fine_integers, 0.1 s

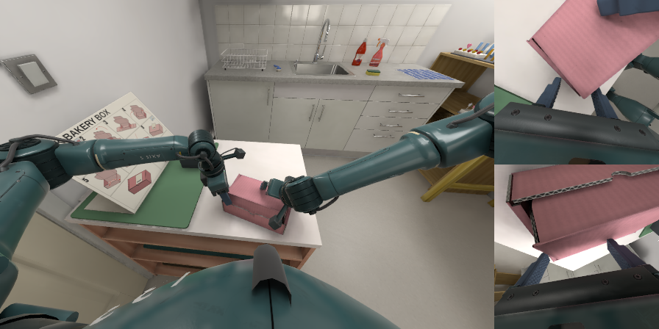R 452 -66 88, 60 10 -79, 15 96 23, 110. L 434 109 86, 6 -20 -98, -95 -31 0, 58. Base. Head 6 43. Camera 111 8 532, 72 7 -69, 10 -100 0
45189,-6610,8797,2812,24892,2373,10960,43449,10872,8630,24337,-17656,2537,5833,0,0,0,997,7579

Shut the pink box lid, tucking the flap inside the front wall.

45128,-6608,8525,2734,25000,2244,10952,43519,10823,8632,24343,-17661,2689,5827,0,-15,0,990,7575
